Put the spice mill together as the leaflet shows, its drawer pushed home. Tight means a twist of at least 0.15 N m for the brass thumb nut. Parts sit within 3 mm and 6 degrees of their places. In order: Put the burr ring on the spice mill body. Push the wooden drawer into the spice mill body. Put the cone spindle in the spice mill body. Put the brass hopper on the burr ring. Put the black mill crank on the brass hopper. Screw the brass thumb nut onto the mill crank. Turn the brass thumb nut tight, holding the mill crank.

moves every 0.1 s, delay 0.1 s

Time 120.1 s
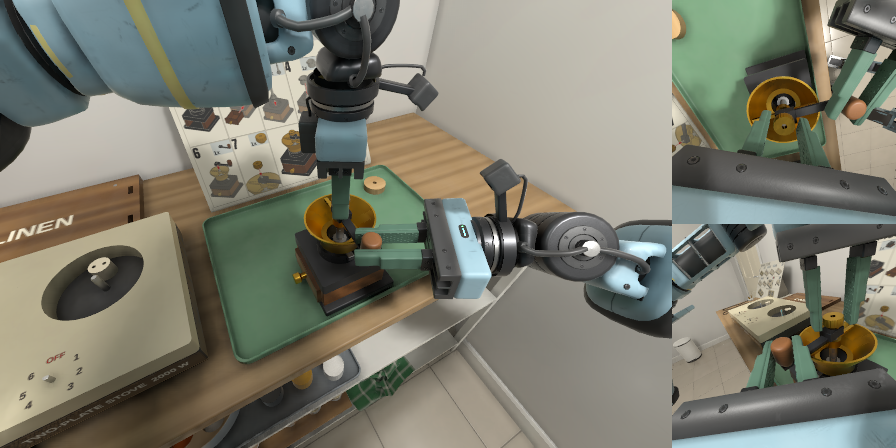C546 R505564299401513507507499600022e630566262 L502562320500600499505499400035e431516293 E498546

L500500500500448501500e500488495
L500500500500448500500
L500499500501448500500
L500500500500448501500
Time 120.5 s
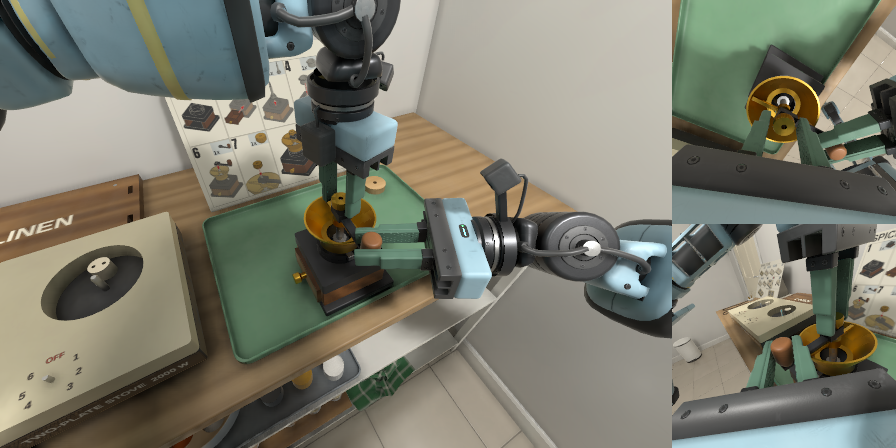C546 R505564299401513507507499600022e630566262 L503562319500600499574499432035e431512292 E498546

L500501500500449501500
L500500501500449500500
L500500500500448500500e502487494
L500500500500448500500
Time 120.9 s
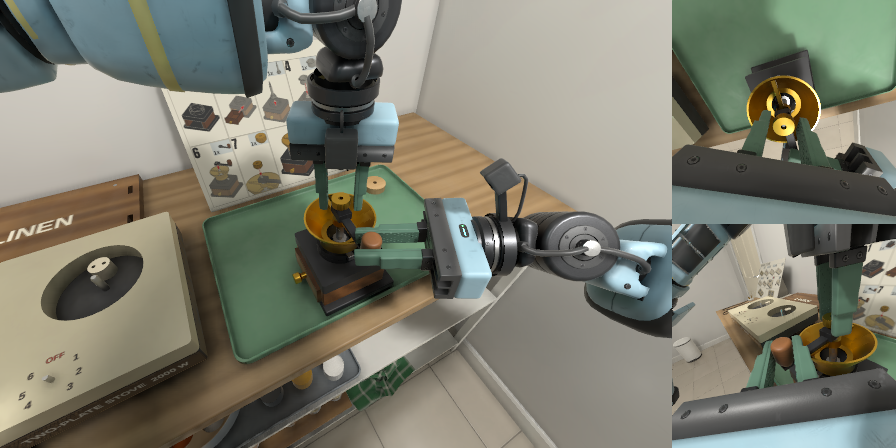C546 R505564299401513507507499600022e630566262 L503562320500600500600500504035e431508290 E498546

L500500500500449501500
L500500500500449501500
L500500500500460500500
L500500500500481500500
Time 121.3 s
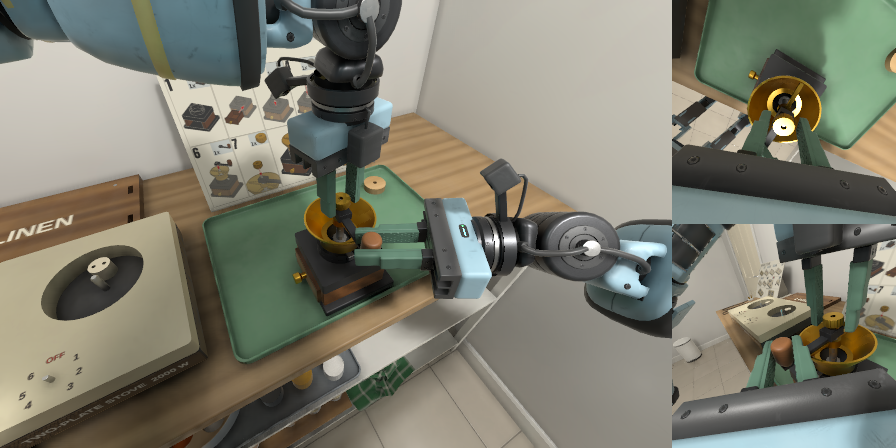C546 R505564299401513507507499600022e630566262 L503562320500600500568500573035e433502287 E498546

L499500500500495500500
hold
L500500500500500500479
hold
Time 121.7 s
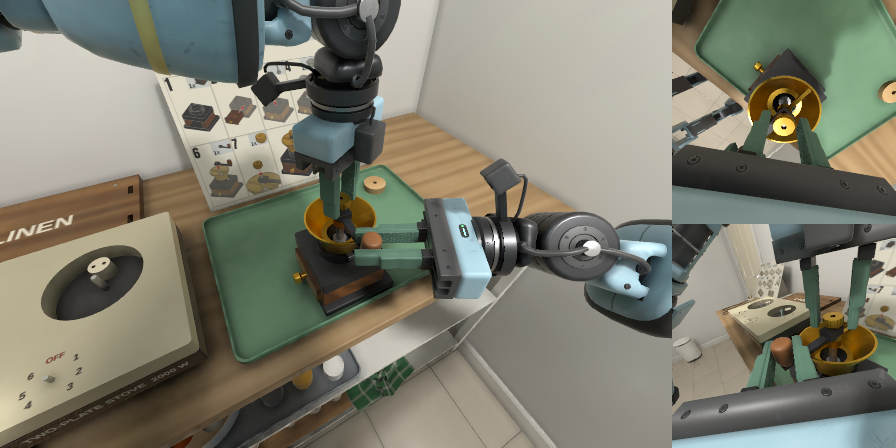C546 R505564299401513507507499600022e630566262 L502562320500600500554500584035e433501287 E498546

hold
hold
L500500500500512500500
L500500500500532500500
